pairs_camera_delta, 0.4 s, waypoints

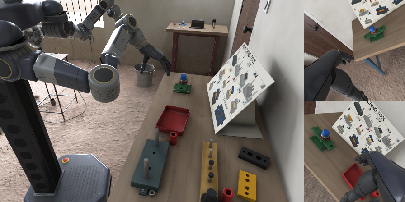R 12 -135 939, -1 83 55, 100 -3 5, 96, tips 15 -12 123, 21 106 124, 4 106 125, -13 107 122, -28 104 102. L -123 -340 1181, -1 83 55, -100 2 -5, 96, tips 15 12 123, 21 -106 124, 4 -106 125, -13 -107 122, -28 -104 102. Base. Camera 1425, 0 -83 -55

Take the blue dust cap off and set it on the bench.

R: position x=+0 y=-1 z=+0 rotation rx=+0.0 ry=+0.0 rz=+0.0 | L: position x=+0 y=+0 z=+0 rotation rx=+0.0 ry=+0.1 rz=-0.1 | base forward=+79 left=+80 turn_left=+2.8
